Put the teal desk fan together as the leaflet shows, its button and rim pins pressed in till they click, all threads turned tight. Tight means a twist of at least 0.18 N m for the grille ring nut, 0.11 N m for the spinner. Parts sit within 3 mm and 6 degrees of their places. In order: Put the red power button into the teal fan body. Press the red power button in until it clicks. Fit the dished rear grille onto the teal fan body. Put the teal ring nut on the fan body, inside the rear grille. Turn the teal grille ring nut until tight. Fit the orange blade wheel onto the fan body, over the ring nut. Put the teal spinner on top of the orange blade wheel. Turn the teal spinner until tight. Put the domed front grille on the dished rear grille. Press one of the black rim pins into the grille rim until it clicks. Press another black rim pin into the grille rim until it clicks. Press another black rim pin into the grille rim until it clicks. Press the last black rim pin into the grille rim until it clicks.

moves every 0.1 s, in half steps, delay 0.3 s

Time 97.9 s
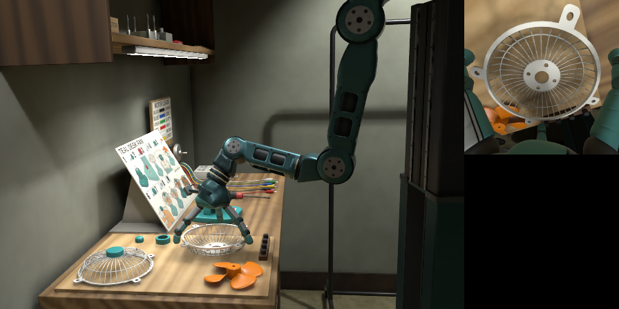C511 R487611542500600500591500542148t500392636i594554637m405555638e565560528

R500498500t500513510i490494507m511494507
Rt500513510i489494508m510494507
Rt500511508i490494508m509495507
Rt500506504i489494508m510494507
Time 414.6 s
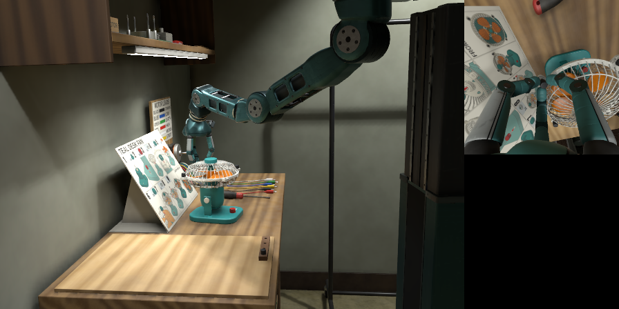C511 R470579639500600500548500412014t500488652i516509653m487508652e525527577

hold
Rt500497500i499499500
Rm499500500
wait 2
Ri498499500
hold
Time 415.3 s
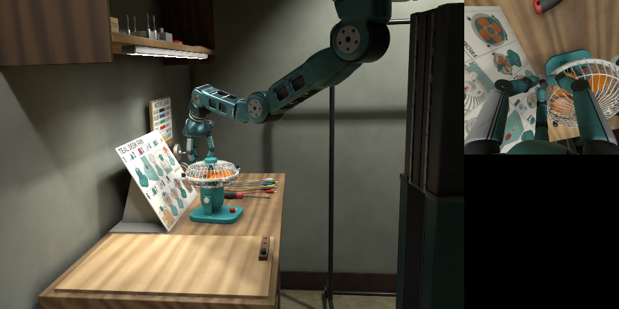C511 R470579639500600500548500412017t500484652i516509652m486508653e525527577

Rt500501501i499500500m503499500
Rt500503501m504497500
R499500499t500504501i501500500
Rt500505500m501500500
Rt500506500
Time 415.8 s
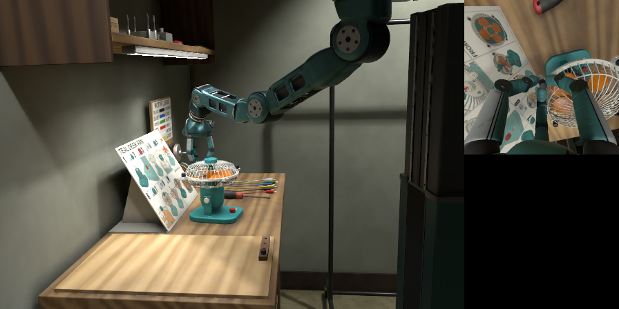C511 R470579639500600500548500412016t500484652i515508652m486508653e525527577

Rt500501499i499499499m502499499
Rt500503498i495497498m507496497
R500500500t500502498i494497498
hold
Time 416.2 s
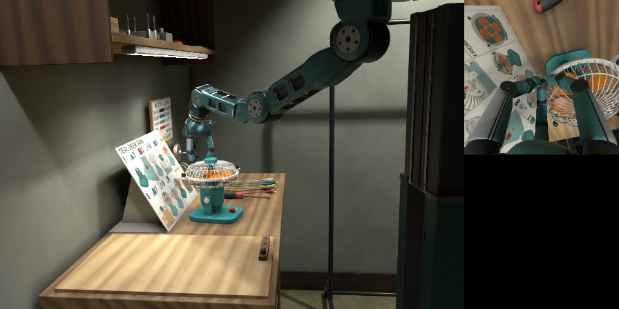C511 R469579639500600500548500412012t500490653i516509653m488507653e524527577

hold
Rt500501500i498499499m503499499
Rt500500501i500500499m500500499
Rt500499500i501501500m499500500
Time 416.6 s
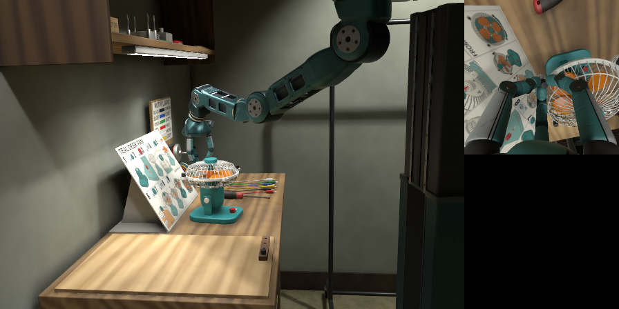C511 R469579639500600500548500412010t500490652i515509653m489506653e524527577

Rt500498500i502501500m499501500
Rt500497499i502501500m498501500
Rt500497500i503501500m497501500
Rt500497500m497502500
Rt500496500i500500499
Rt500496500i498499500
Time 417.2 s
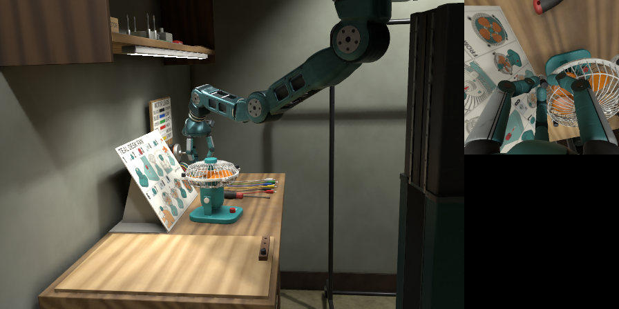C511 R469579639500600500548500412015t500487652i517510652m487507653e524527577

hold
hold
R499500501i499499500
hold
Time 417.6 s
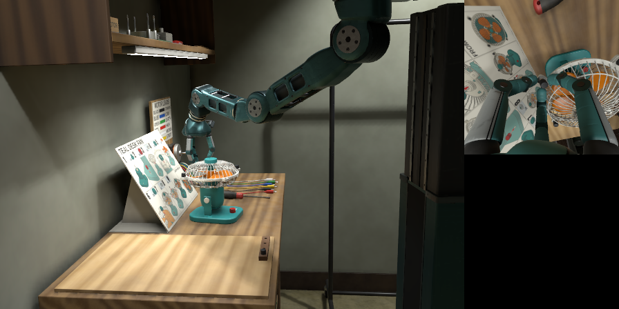C511 R469579639500600500548500412020t500482652i517510652m485509653e524527577

R499500501
R497500503
R498500504
R498500504500502500500
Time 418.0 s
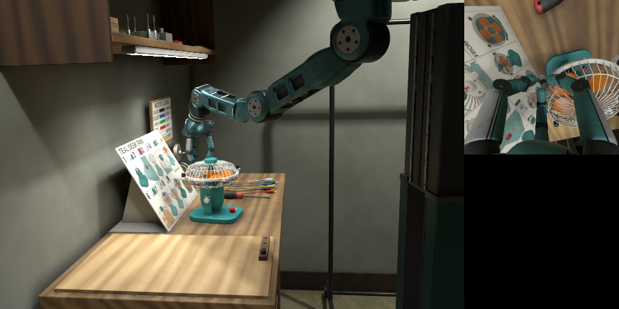C511 R469579639500600500548500412020t500482653i516509653m484509653e524527577

hold
hold
R499500501
hold
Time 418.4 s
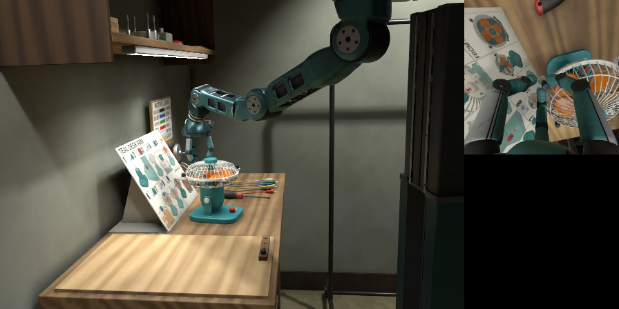C511 R469579640500600500547500412020t500482653i516509652m484509653e524525578

hold
hold
hold
R502500496
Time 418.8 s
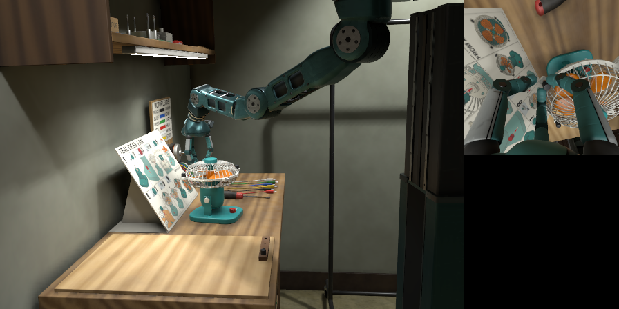C511 R469579640500600500547500412020t500482653i516509652m484509653e523525578

R503500494
R503500494
R503500494
hold
hold
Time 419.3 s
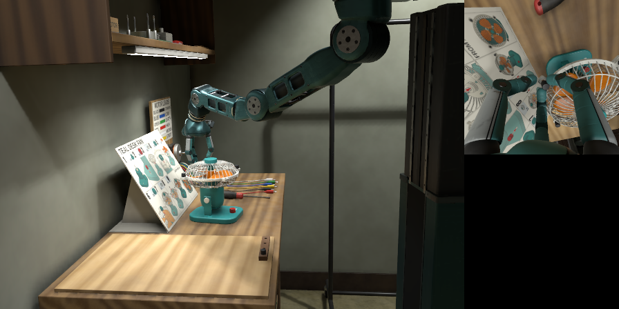C511 R469579639500600500547500412020t500482653i516509652m484509653e524526577

R500498500
hold
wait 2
R500500500500498500500t500501500m502499499
Rt500506498i492496497m509495496
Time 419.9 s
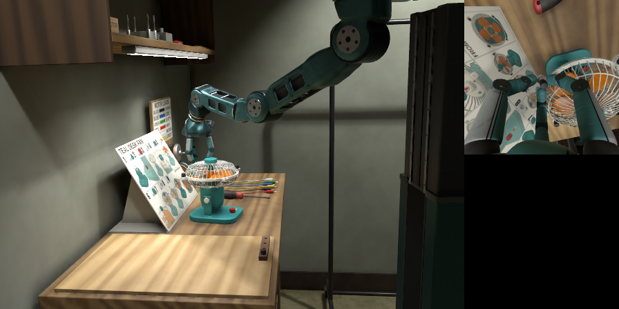C511 R469579639500600500547500412020t500482653i516509652m484509653e524527577

Rt500502500i498499500m502499500
Rt500504499i495497498m505497498
Rt500510495i486492492m514492492
Rt500517490i477487484m522487484
Rt500496502i500500501m498501501
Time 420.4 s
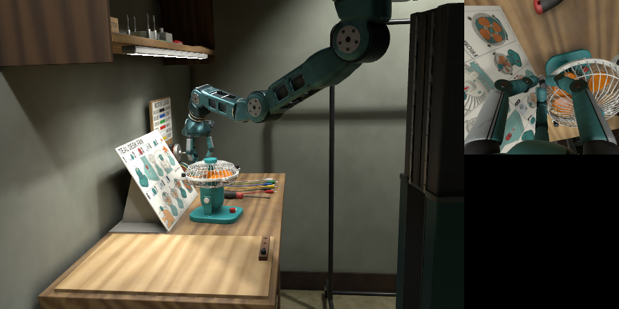C511 R469579639500600500548500412014t500485652i514508652m488507652e524527577

Rt500493504
Rt500499501i496497498m505497498
Rt500498501i499500500m500500501
hold
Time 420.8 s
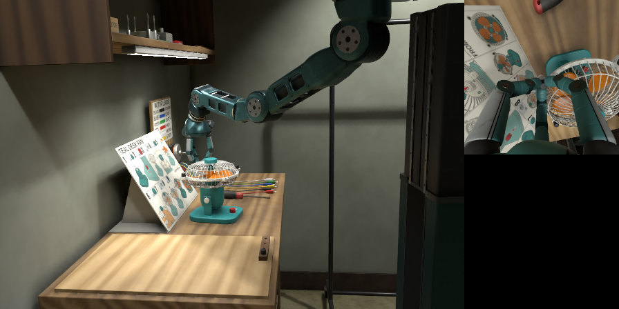C511 R469579639500600500548500412008t500490649i513507651m489507651e524527577

R499500501
R497500503
R497500503m500500499
hold
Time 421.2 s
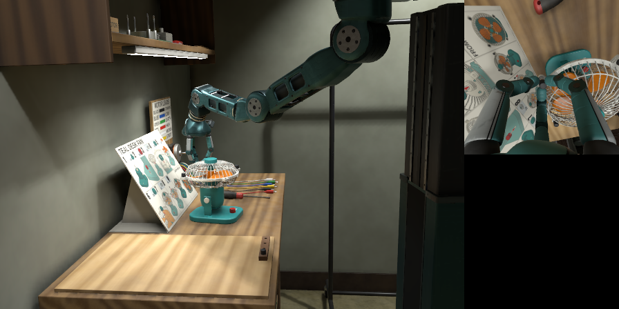C511 R469579639500600500548500412013t500486652i513508652m487508653e524527577

R499502501
R499500501
hold
hold
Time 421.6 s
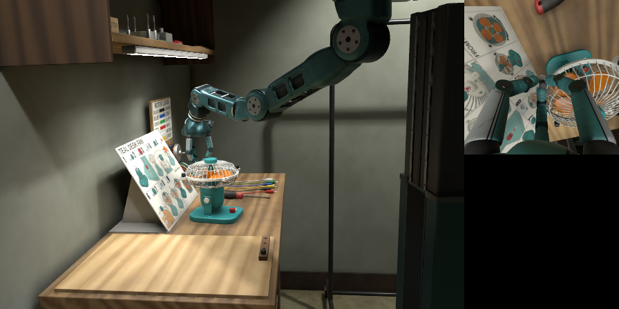C511 R469579639500600500548500412014t500485652i514508653m486508653e524526577

Ri499499500
Rt500503500m502499500
R500500500t500505500i499500500m504497500
Rt500505500
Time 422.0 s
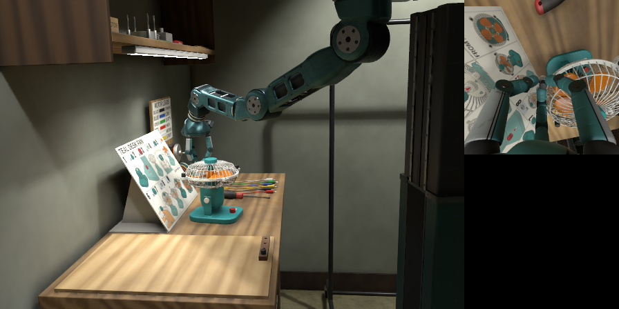C511 R469579639500600500548500412015t500485652i514508653m486508652e524525577

Rt500505500m500500499
Rt500503498i495497497m505497497
Rt500508495i487493493m513493493
Rt500509494i485491491m516491491
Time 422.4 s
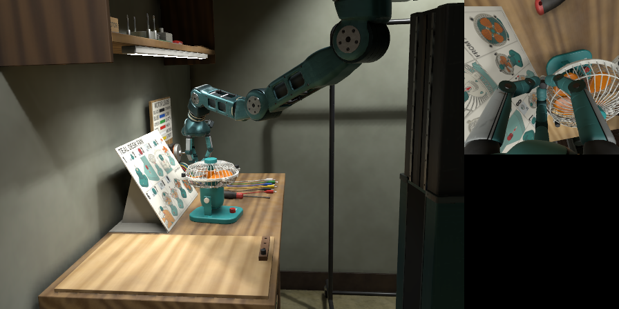C511 R469579639500600500548500412011t500488653i514508653m487507653e524525577

Ri486492492
hold
Rm514492492
hold
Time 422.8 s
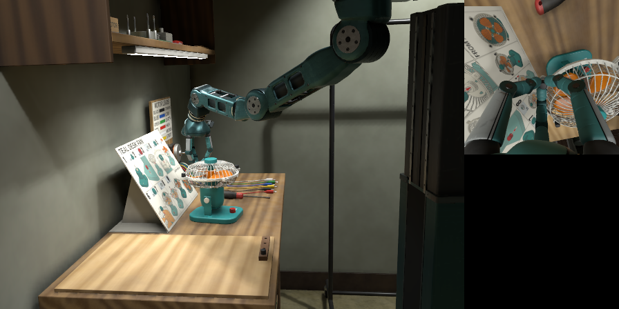C511 R469579639500600500548500412008t500490652i512507652m488507652e524526577

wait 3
R501506499t500513493i480489488m521489487
R501512499t500516491i477487485m524487484
R503518497t500517490i475487483m525486482
R504524496t500519488i472485480m528485479
R504530496t500521486i470484477m530483476
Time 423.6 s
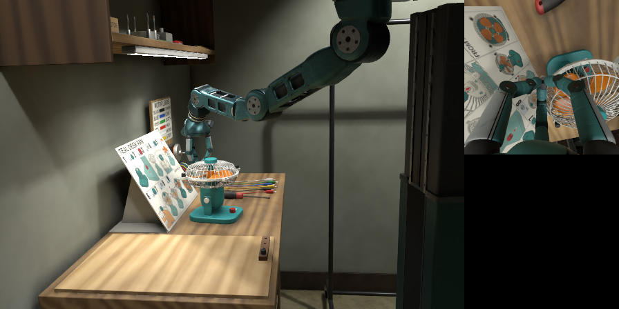C511 R469579639500600500548500412008t500491651i512507652m489507652e524526577

R504532496t500522485i469483475m532483475
R504532496t500521486i469483476m531483476
R503528497t500522485m531482475
R501518499
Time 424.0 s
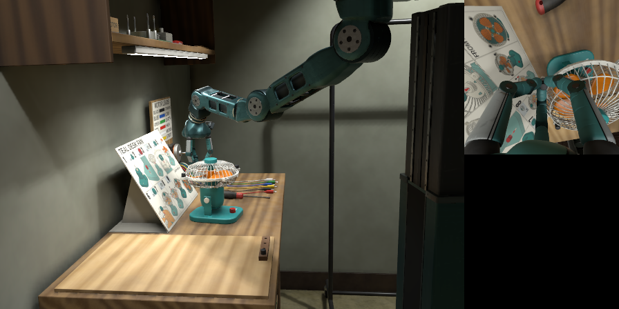C511 R469580639499600501548501412006t500492651i512507652m489506651e524526577

R500508500
R500504500
R500502500
hold
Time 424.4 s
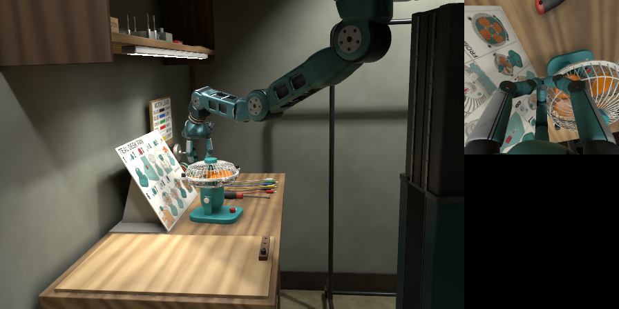C511 R469580639499600501548501412006t500492650i512507651m489506652e524526577

hold
R500500500t500517490i475486483m525485482
Rt500511494i482490489m518490489
Rt500504498i494496497m506496497
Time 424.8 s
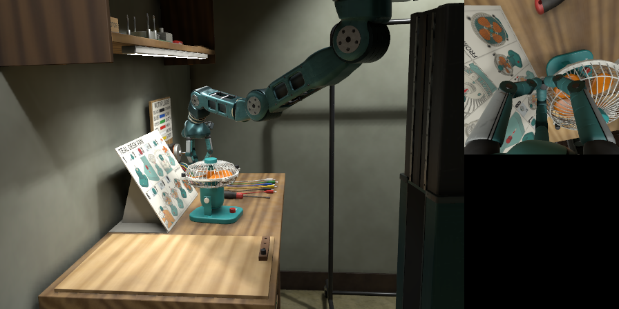C511 R469580639500600500548500412006t500492650i512507651m489506652e524526577

Rt500500499i500500499m500500499
Rt500499500i501500500m499500500
Rt500499499i501500499m499500499
Rt500498500i501501500m499501500
hold
Ri501501500m499501500
hold
R501500499t500498500
Rt500496500i499500500
R501498499t500496501
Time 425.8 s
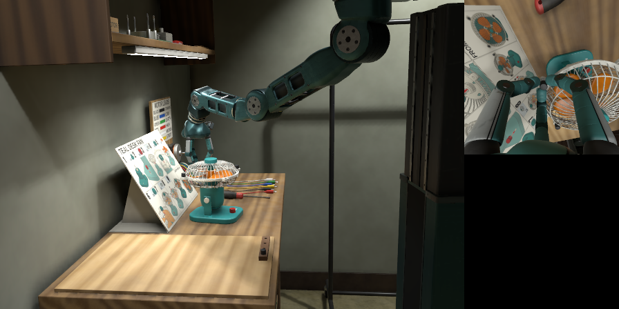C511 R469580639500600500548500412014t500488651i515509652m486508652e524526577

R503496497t500497501i500500501
R503496497500502500500t500498501
R500496497
R500496497
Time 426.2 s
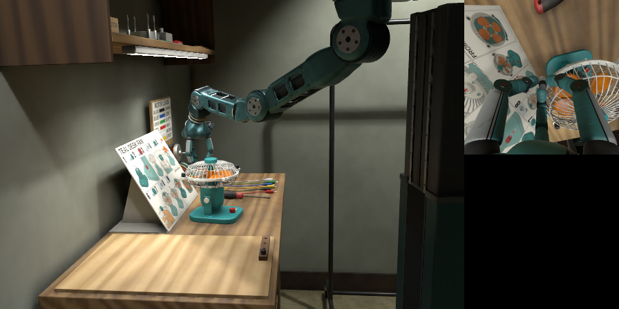C511 R469580639500600500548500412016t500484651i515508652m485508652e524526577

hold
hold
hold
hold
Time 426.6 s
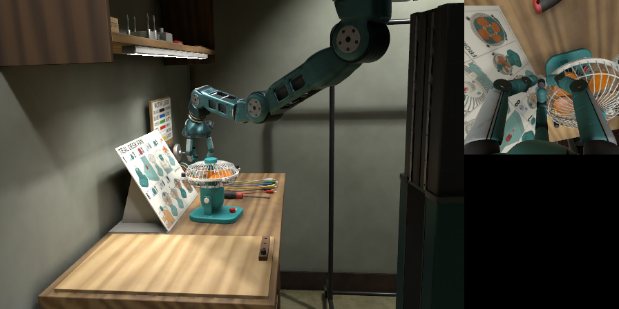C511 R469579638500600500547500412018t500483652i515509653m485508652e524527577

hold
R500494500
R500486500
R501482499
R500484497
R500490497
hold
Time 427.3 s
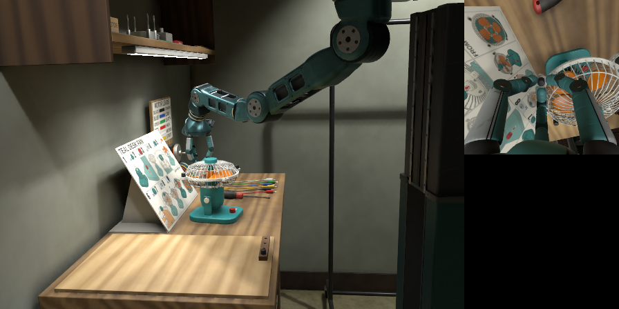C511 R469577638500600500547500412018t500483652i515509653m485508652e524527577

R500498500
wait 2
Rt500504501i495497500m503498501
R500500500
Rt500505500i495497500m504498500
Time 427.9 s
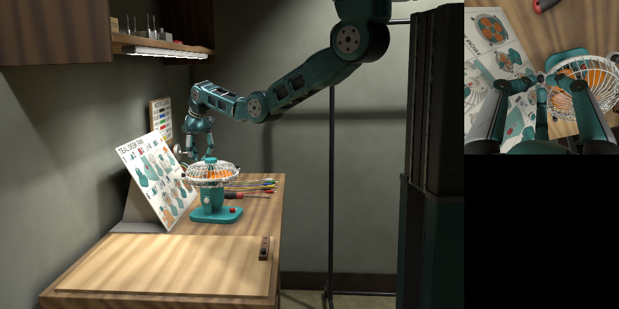C511 R469576638500600500547500412018t500483652i515509653m485508652e524527577

Rt500506499i495497499m505497499
Rt500506500i495497500m505497500
Rt500505500i495497500m505497500
Rt500505500i496498500m505497500
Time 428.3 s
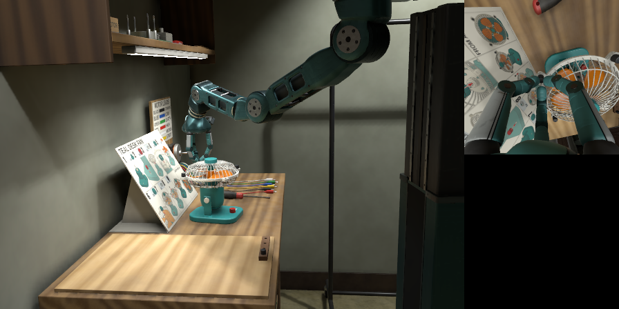C511 R469576638500600500547500412008t500488653i510506653m489507653e524527577

Rt500503498i496498498m503498498
Rt500506497i493496496m506496496
hold
hold
hold
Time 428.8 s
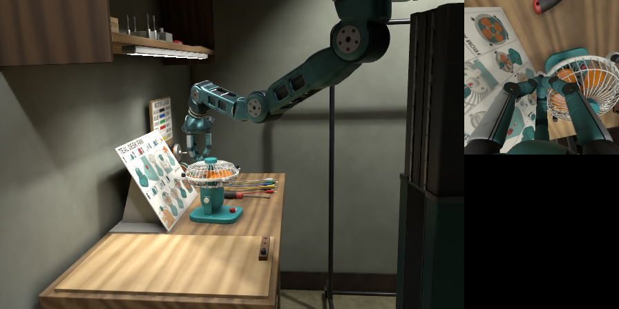C511 R469576638500600500547500412000t500492654i507504654m492504654e524527577

R500506500
R500514500500498500500
R501518499
R503520497t500507497i492495495m508496496
R503526494t500510496i488493493m512493494
R503530494t500511495i486492492m513493493
